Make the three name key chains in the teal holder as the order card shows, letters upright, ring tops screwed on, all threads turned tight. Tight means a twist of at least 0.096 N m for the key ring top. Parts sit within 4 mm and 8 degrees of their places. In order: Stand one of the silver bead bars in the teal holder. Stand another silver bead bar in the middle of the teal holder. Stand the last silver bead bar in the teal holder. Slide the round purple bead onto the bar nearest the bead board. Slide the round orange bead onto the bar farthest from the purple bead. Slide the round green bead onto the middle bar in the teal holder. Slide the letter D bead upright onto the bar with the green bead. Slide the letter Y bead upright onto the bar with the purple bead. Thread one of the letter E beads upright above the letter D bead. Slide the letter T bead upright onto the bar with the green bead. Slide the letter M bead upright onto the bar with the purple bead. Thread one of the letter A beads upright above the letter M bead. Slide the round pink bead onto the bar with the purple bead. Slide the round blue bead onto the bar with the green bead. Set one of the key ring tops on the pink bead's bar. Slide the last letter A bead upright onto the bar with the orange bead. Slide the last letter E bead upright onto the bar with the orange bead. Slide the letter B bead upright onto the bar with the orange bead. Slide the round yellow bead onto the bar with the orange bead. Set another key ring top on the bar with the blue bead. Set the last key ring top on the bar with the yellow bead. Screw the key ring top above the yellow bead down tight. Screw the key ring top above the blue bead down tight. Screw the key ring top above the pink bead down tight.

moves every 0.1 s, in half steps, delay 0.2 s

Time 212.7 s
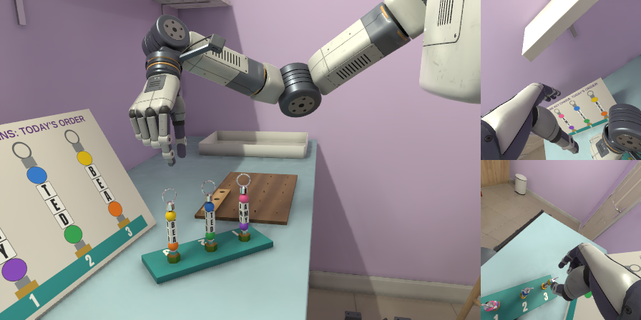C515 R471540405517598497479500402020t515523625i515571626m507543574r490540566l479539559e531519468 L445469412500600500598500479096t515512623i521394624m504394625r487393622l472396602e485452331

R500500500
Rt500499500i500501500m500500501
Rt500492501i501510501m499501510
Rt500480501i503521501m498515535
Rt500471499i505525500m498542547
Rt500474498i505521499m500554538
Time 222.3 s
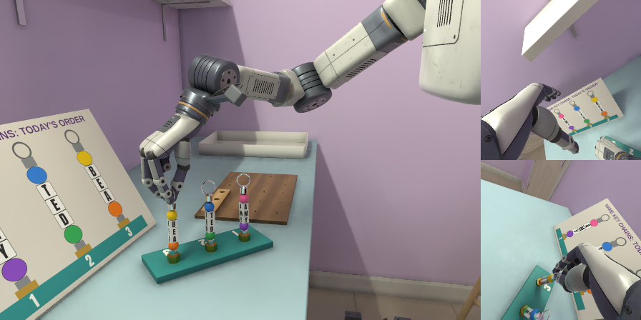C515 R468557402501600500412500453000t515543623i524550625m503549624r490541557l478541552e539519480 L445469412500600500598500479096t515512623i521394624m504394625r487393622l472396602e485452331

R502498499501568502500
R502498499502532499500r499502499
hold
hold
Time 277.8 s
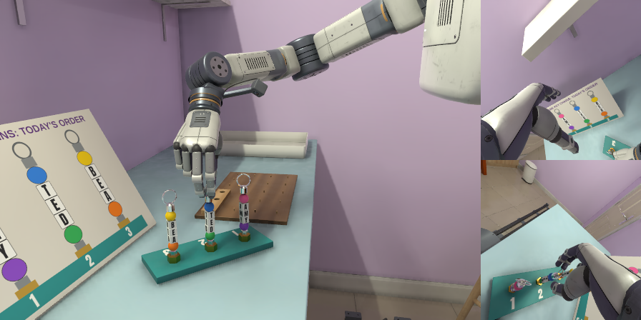C515 R484557412500600500496500400032t515523624i524570626m507570625r490541565l478538559e540501494 L445469412500600500598500479096t515512623i521394624m504394625r487393622l472396602e485452331

R499500498500392500500t500504500i500496500m500496500e432488425
R499500498502400499500t500504500m500496500
R500500500502416499500t500501500i500499500m500498500
R501500502502436499500t500505499i499497500m500498500l501500499
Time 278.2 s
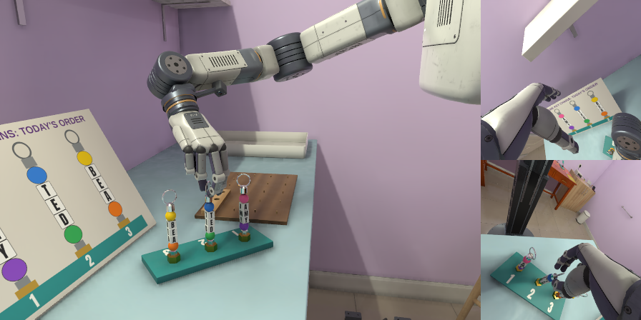C515 R484557412500600499567499426019t515530624i524562625m507565625r490541566l478539560e528501481 L445469412500600500598500479096t515512623i521394624m504394625r487393622l472396602e485452331

R501500502502458499500t500505500i500495500m500496500l501500500
R500500500502474499500t500504500i500495500m500496500
Rt500503500i500495500m500495500
Rt500504500i500495500m500495500
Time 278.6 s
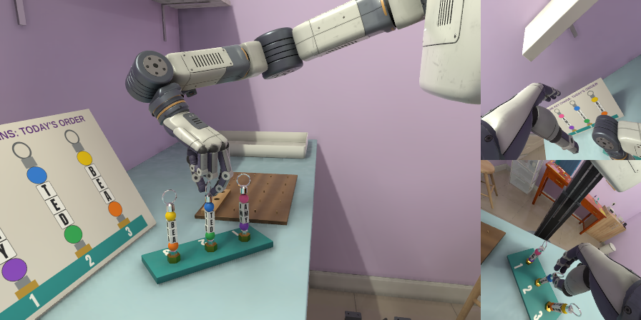C515 R484557412500600499591499460010t515535624i524558625m507561625r490541566l479539559e520499470 L445469412500600500598500479096t515512623i521394624m504394625r487393622l472396602e485452331

Ri500495500m500495500
R500500500500510500500t500504500i500496500m500495500
R500500500500540500500t500504500m500495500e518502532
R501502502500574500500t500504500
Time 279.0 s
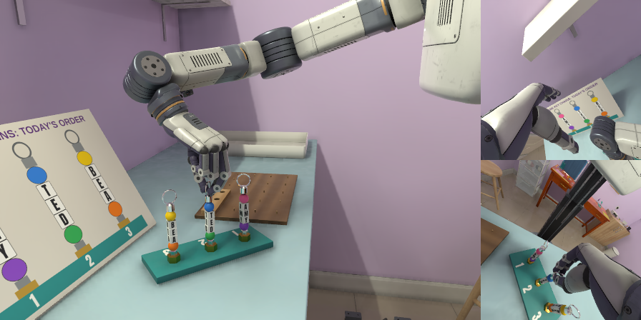C515 R484557412500600500592499462000t515538624i524552626m507555625r490541566l479539559e519499469 L445469412500600500598500479096t515512623i521394624m504394625r487393622l472396602e485452331

R501502502500596500500t500505498i499496498m499497498
R501500502500608500500t502513495i498492497m499494496r500500497l500500498e563512579
R501500502500612500500t503520491i497490496m499490495
R501500502498610501500m499491495r500500497l501500497
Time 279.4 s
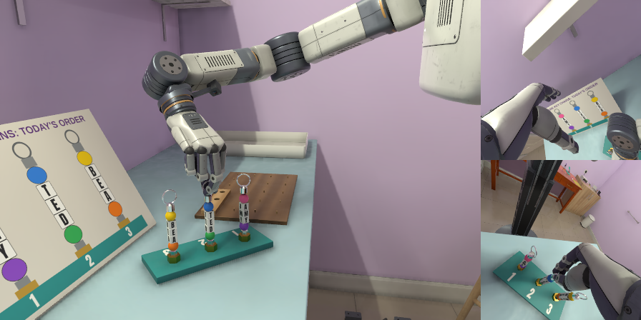C515 R484557412500600500557500418000t515541624i524550625m506552625r490541566l479539559e526501479 L445469412500600500598500479096t515512623i521394624m504394625r487393622l472396602e485452331

R500498500498602501500i497490496r500500497
R500498500499594503500l501501498
R502500499501590502500r500500497l500500498e545510530
R502498499500588500500l500500498e546546509
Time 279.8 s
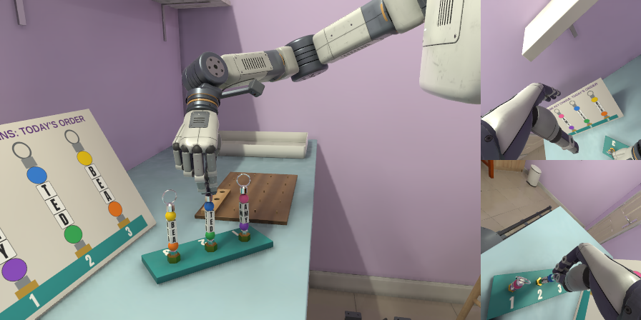C515 R484557412501600500483500401000t515543623i524549625m506551624r490541562l479539556e540502493 L445469412500600500598500479096t515512623i521394624m504394625r487393622l472396602e485452331

R502498499500592500500r500501497l500500498e544568493
R501500502501594502500
R500498500501598502500m500492496r500501498l500501498
R500498500503602501500
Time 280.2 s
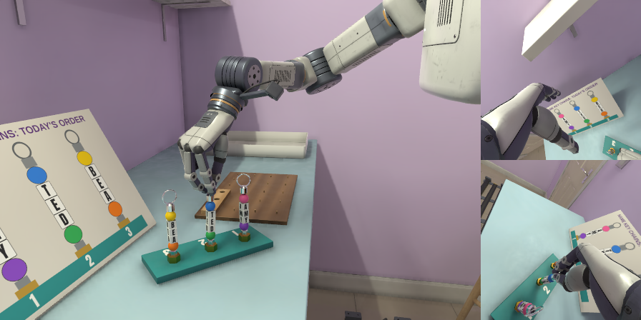C515 R484557412501600500426501433000t514543623i524549625m506551624r490541559l479540554e549510496 L445469412500600500598500479096t515512623i521394624m504394625r487393622l472396602e485452331

R499498498502608499500i496490495r500501498
R499498498502604499500
R499498498503594501500t502515494i497491496m499493497l500501499
R502498499503558501500t501506498i499496499m499497499r499500500
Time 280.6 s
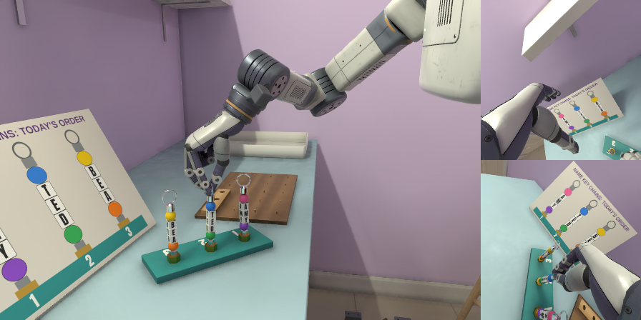C515 R484557412501600499400501502000t515543623i524549625m507551624r490542557l479541552e549522486 L445469412500600500598500479096t515512623i521394624m504394625r487393622l472396602e485452331

R502500499502518499500t500499500i501501500m500501500r500499501l500500501
R501500502502492499500t500497500i500503500m500503500l500499501
R501500502502480499500t500496500i501507501m500504500
R500500500500458500500t501487500i501518501m500514500r500500503l501499502e508474540
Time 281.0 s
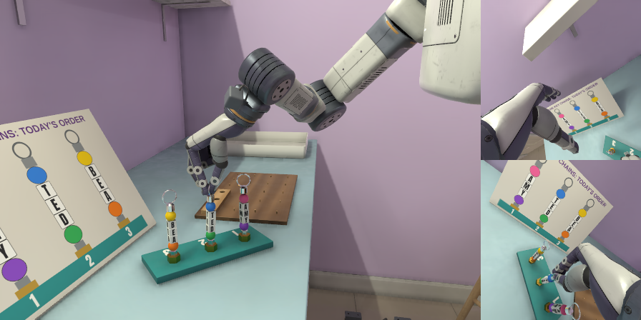C515 R484557412500600499406500535000t514542624i524549625m507552625r490542556l478541551e546529475 L445469412500600500598500479096t515512623i521394624m504394625r487393622l472396602e485452331

R499500498500434500500t501485500i502520501m500516500r500499504l501498503
R500500500499416498500i500516499l501499505
R501500502499404498500t500493501i499509499r500498503
R501500502498402501500m499502500r500499503l500500503
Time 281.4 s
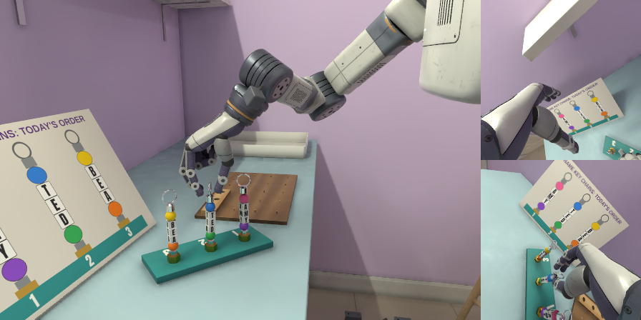C515 R484557412500600501400500497024t515527624i525565626m507567625r490541560l479539555e548524483 L445469412500600500598500479096t515512623i521394624m504394625r487393622l472396602e485452331

R500500500498402501500e494428549
R500500500497406499500r500500502l500500502
R498498501497410499500r500500502
R498498501496410501500
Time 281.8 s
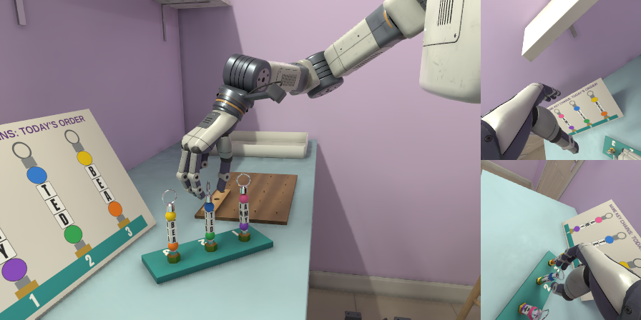C515 R484557412500600501427501432033t515523625i524571626m506571625r490539564l479539558e549512495 L445469412500600500598500479096t515512623i521394624m504394625r487393622l472396602e485452331

R498498501496406501500r500501501
R500500500497404499500t500503500i500498500r500501501
R499500498499398498500t500507500i500494500m500490501
R499500498500392500500
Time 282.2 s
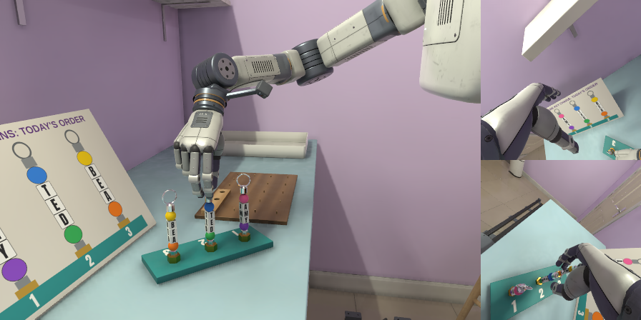C515 R484557412500600500486500401033t515523625i524571626m506571625r490540565l479539560e543504495 L445469412500600500598500479096t515512623i521394624m504394625r487393622l472396602e485452331

R499498498500392500500t500506500i500494500m500495500
R501500497499394498500t500503499i500498500m500499499
R501500497501406497500t501511497i499494499m500495498r500500499l500500499
R500500500502426499500t500502500i500498500m500499500r499500500l501500500e457480445
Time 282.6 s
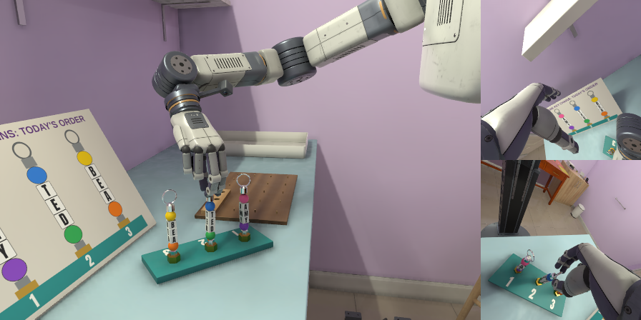C515 R484557412499600499559500420018t515530625i524564626m506563626r490540566l479539560e530504482 L445469412500600500598500479096t515512623i521394624m504394625r487393622l472396602e485452331

R500500500502446499500t501505499i500497499m500498499r500500499l500500499
R500500500502466499500t500500501i501496500m500497501r500500501l500500501
R501500502502482499500t500502500
R501500502t500502501i500496501m500496501
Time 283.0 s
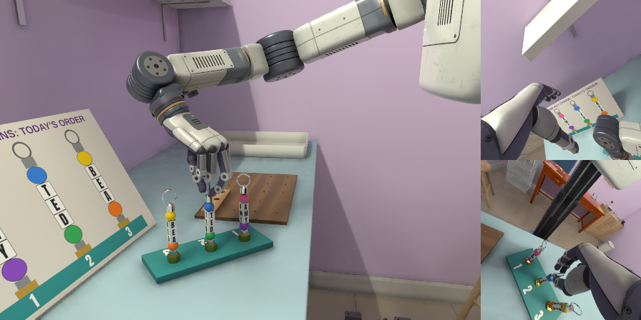C515 R484557412500600499591499458009t515536624i523560625m506560624r490540565l479539559e521500470 L445469412500600500598500479096t515512623i521394624m504394625r487393622l472396602e485452331

R500500500500498500500t500503500i500495500m500495500
Rt500503500i500495500m500494500
Rt500504500i500494500
hold
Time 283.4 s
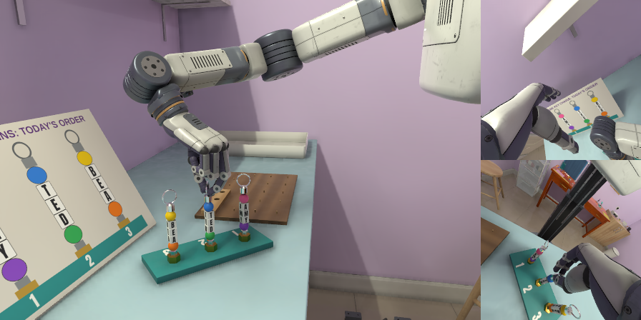C515 R484557412501600499593499463001t515538624i524555626m506554626r490540566l478539560e520500468 L445469412500600500598500479096t515512623i521394624m504394625r487393622l472396602e485452331

R500500500500504500500t500504498i499497498m500497498r500500499l500500499
R500500500501532502500t501512495i498495497m499493496r500500497l501500497
R500500500501568502500t502519492i497492496m499489494
R501500502500594500500t503519492i498494496r500500497l501501497e549516570
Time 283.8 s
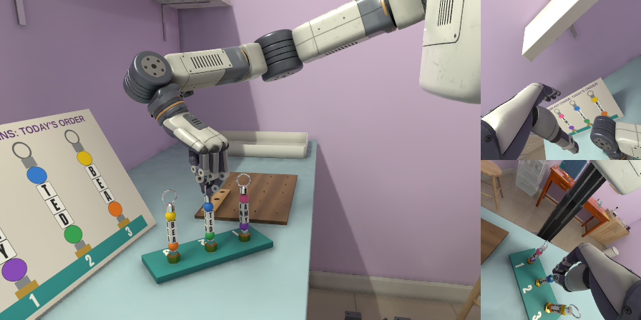C515 R484557412500600500591500459000t515540624i523549625m507552626r490540566l478539559e520500469 L445469412500600500598500479096t515512623i521394624m504394625r487393622l472396602e485452331

R501500502500606500500t503520492i498493496m499490495r500500497l501500497
R499498503500612500500m498490495r500500497l500500498
R501498502498614501500r500500497l500500498e572506576
R501498502498608501500r500500497l500500498
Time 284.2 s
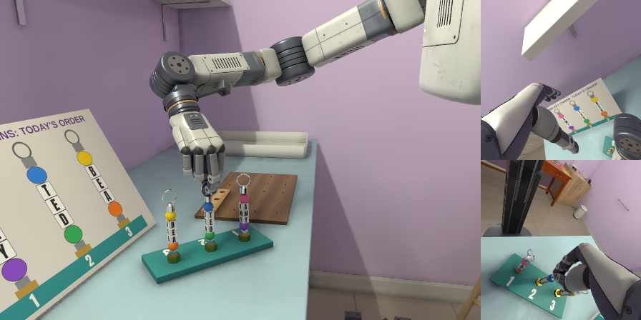C515 R484557412500600501545501410000t514543623i523549625m507550625r490540562l479540555e529503481 L445469412500600500598500479096t515512623i521394624m504394625r487393622l472396602e485452331

R500498500498600501500l500501498
R502498499498598501500i498490496r500501498l500501498e558532526
R502498499501598502500l500501498e561572499
R502500499501600502500r499501498e560598472
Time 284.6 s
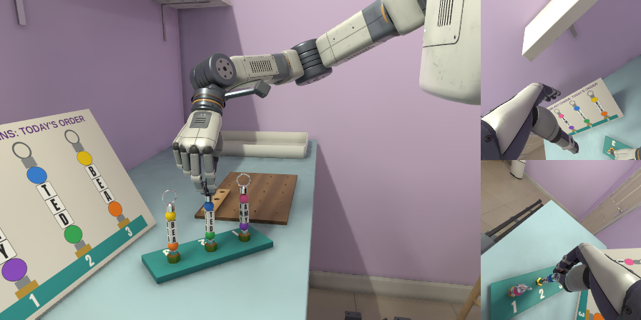C515 R484557412501600500477500403000t514543623i523550625m505550625r491540559l479540553e542504494 L445469412500600500598500479096t515512623i521394624m504394625r487393622l472396602e485452331

R500500500501606502500e543592455
R498498501502612499500
R498498501502614499500r500502499l500501499
R500498500503610501500
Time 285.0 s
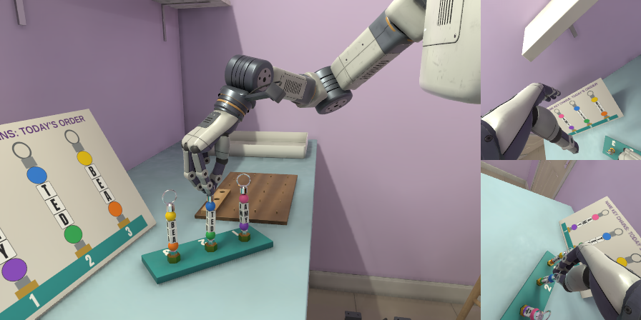C515 R484557412501600499412500452000t514543623i523550625m505550625r490541557l478541551e554521490 L445469412500600500598500479096t515512623i521394624m504394625r487393622l472396602e485452331

R500498500503602501500e471542419
R502498499502578499500t502511496i498494497m500494497
Rt500502500i500499500m500499500r500499500
R502500499504502499500t500498500i500502500m500502500
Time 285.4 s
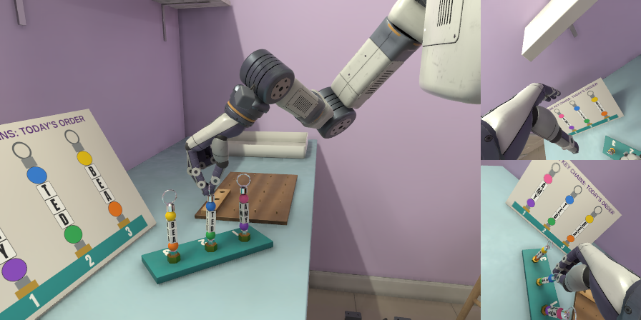C515 R484557412500600499402500520000t514543623i523550625m505550625r490543556l478542551e552533475 L445469412500600500598500479096t515512623i521394624m504394625r487393622l472396602e485452331

R502500499502484499500t500497500i500504500m500504500
R500500500500470500500t500492500i501510500m500509500r500499502l500499501
R498500501500448500500t501480500i500521500m500520499r500499504l500499503
R500500500500426500500t501485501i500516500m500516500r500501505l501498506e514458569
